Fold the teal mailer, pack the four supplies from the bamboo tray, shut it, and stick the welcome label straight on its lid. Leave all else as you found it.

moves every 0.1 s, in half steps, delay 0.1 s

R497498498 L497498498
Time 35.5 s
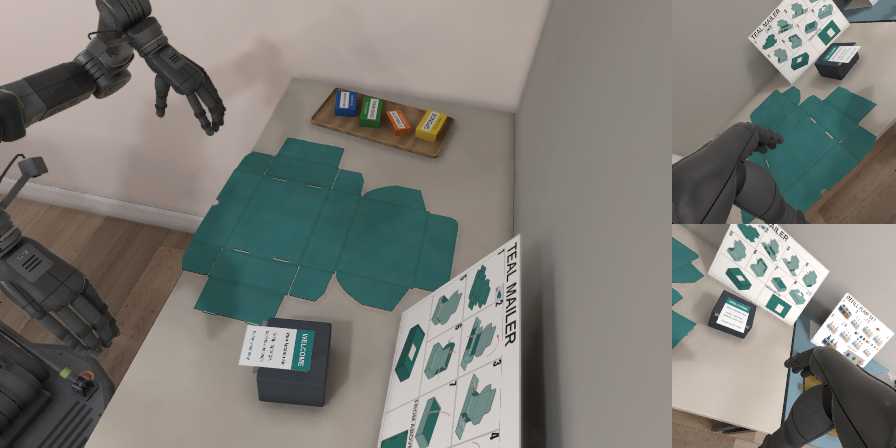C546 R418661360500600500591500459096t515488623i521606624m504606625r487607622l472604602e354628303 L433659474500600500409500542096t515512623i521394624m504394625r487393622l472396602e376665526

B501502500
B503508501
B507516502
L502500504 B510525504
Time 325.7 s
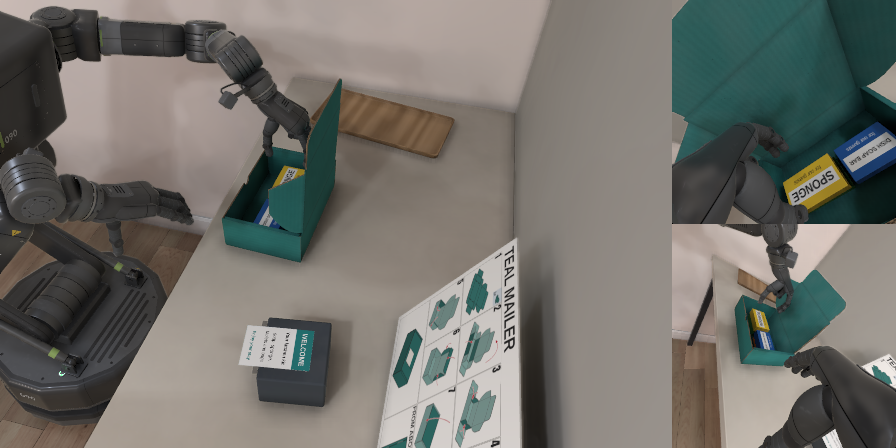C546 R429671411513599511577483562096t515488623i521606624m504606626r487607621l472604602e352679369 L482687484499600500404500528070t515496624i524411626m506411625r490460566l479461559e429664560

Re531524495 Le519526495
Re535526496 L496494502e522530494
Re537526497 Le523530493
Re540526496 Le524532491
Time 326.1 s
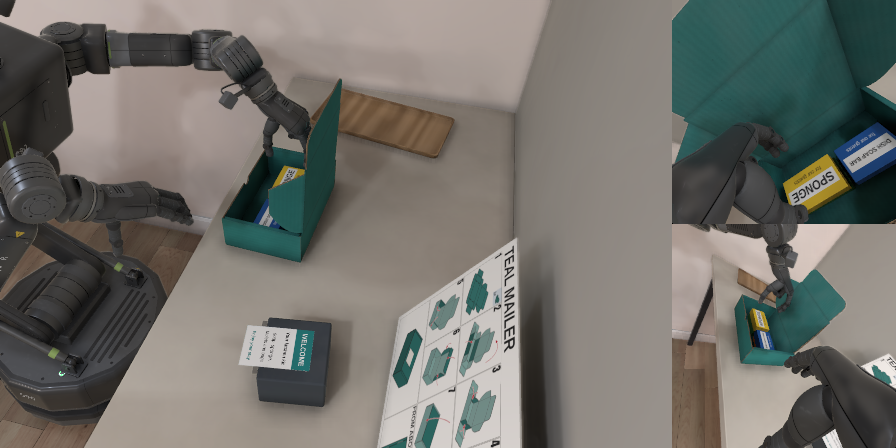C546 R429671411513599511577483562096t515488623i521606624m504606626r487607621l472604602e358684368 L482686484500600500404500528070t515496624i524411626m506411625r490460566l479461559e433670559

Re540526496 Le523530488
Re539524498 L497496501e523530488
R496496502e536522498 Le522528487
R498498503e533520499 L499498502e519526488
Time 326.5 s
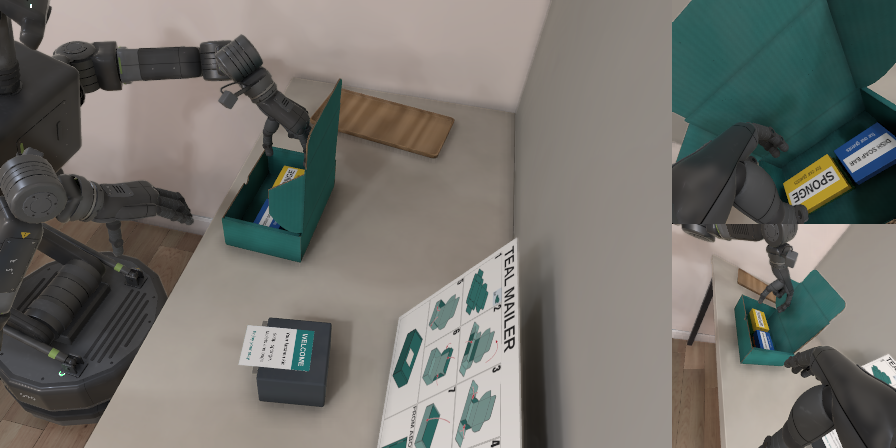C546 R429671411513599511577483562096t515488623i521606624m504606626r487607621l472604602e365689367 L482686484500600500404500528070t515496624i524411626m506411625r490460566l479461559e437676557

Re529518499 L499500502e518524490
R499500502e523514500 Le515520490
Re519512500 L497500501
R499500502
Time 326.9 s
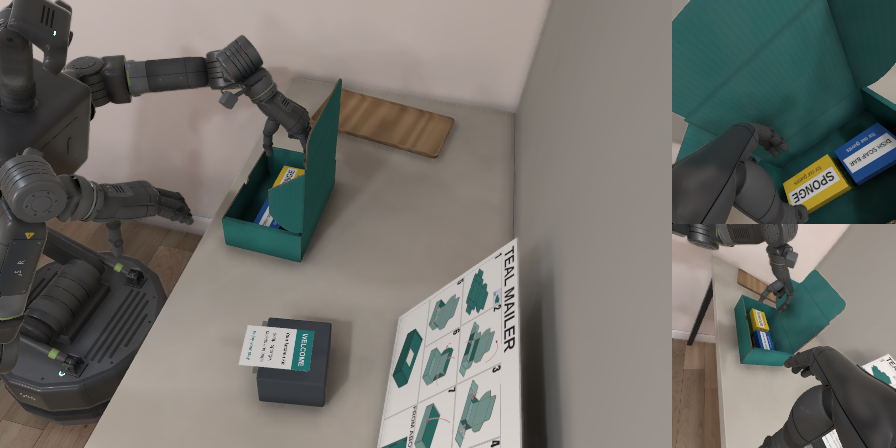C546 R429671411513599511577483562096t515488623i521606624m504606626r487607621l472604602e370692367 L482687484500600500404500528070t515496624i524411626m506411625r490460566l479461559e440680556

hold
R499498502
hold
hold
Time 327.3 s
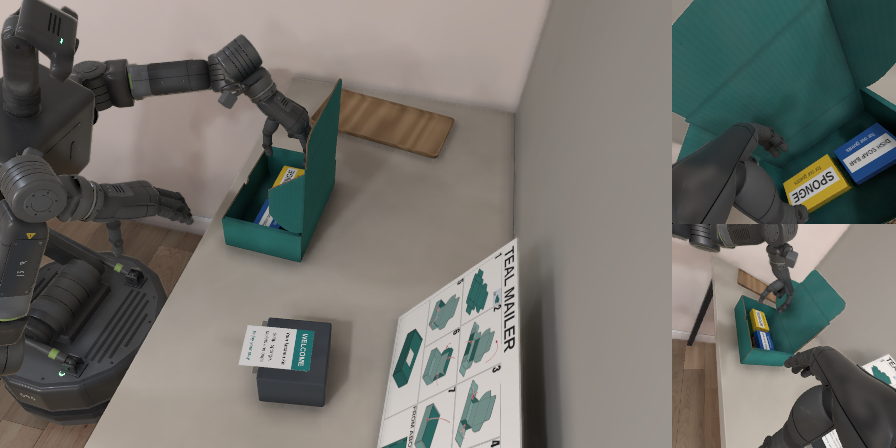C546 R428670411514599511577483562096t515488623i521606624m504606626r487607621l472604602e371692367 L482686484500600500404500528070t515496624i524411626m506411625r490460566l479461559e440680556

hold
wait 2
Li500499500
Lt500504500i499495500m500497500r500501505l500501501
Lt500510500i498491500m499491500r499498527l502503513
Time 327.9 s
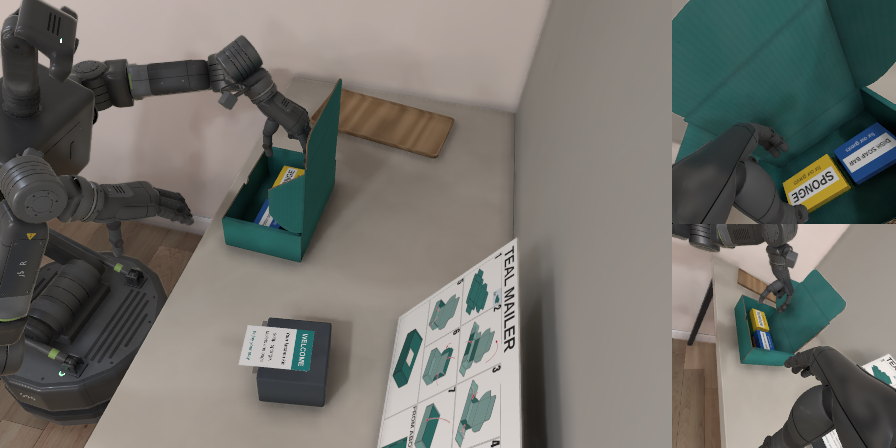C546 R429671411513599511577483562096t515488623i521606624m504606626r487607621l472604602e371692367 L482687484500600500404500528070t515496624i524411626m506411625r490460566l479461559e441680556

Lt500514499i498486499m498486500r497473551l499491538
Lt500513499i498491500m498486500r496439549l494459547
Li499493499r498440529l491438531
Lr500458506l494445507
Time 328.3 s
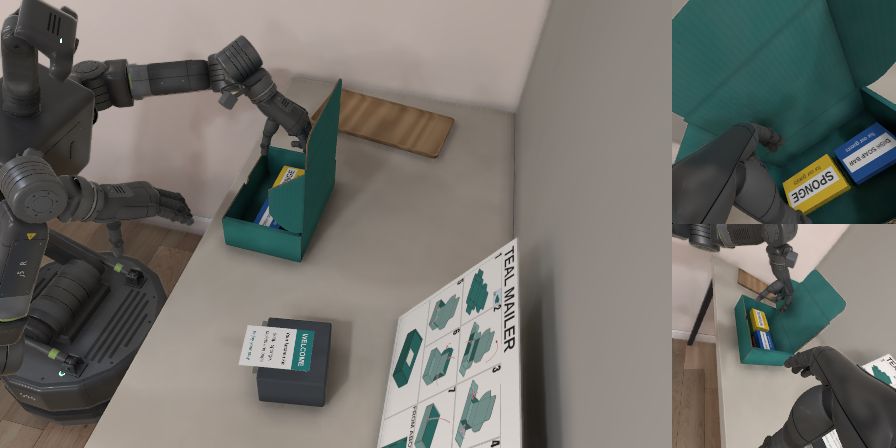C546 R429671411513599511577483562096t515488623i521606624m504606626r487607621l472604602e371692367 L482687484500600500404500528096t515511623i521396625m504396626r487423622l476441606e441680556

Ll499472495
L499498502r500492499l500488494
Lr500496499l500495497
hold
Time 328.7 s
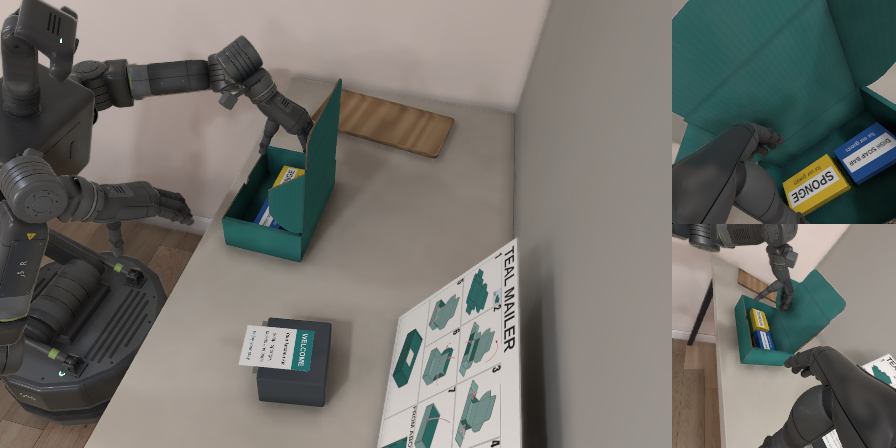C546 R429671411513599511577483562096t515488623i521606624m504606626r487607621l472604602e371692367 L482687484500600500404500528096t515512623i521395624m504394626r487394622l472398603e441680556

Le503522483
Le506540471
Le506552459
Le504548458
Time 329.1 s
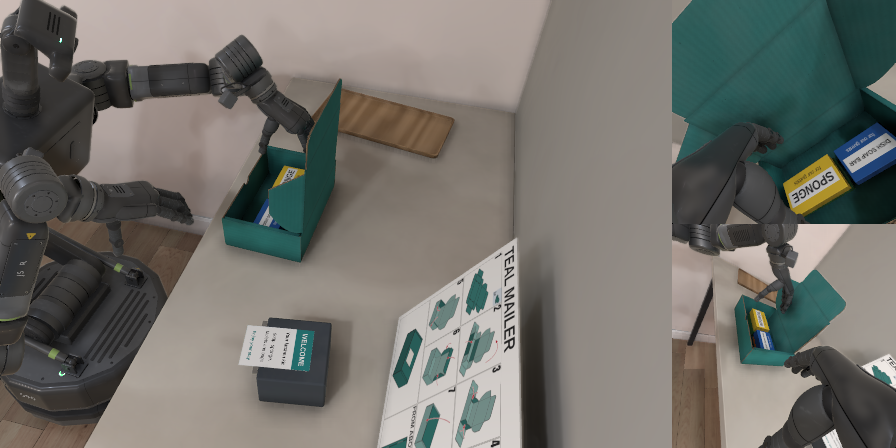C546 R429671411513599511577483562096t515488623i521606624m504606626r487607621l472604602e371692367 L482687484500600500404500528096t515512623i521394624m504394626r487393621l472396602e441686551

Le501546456
Le499536462
hold
hold
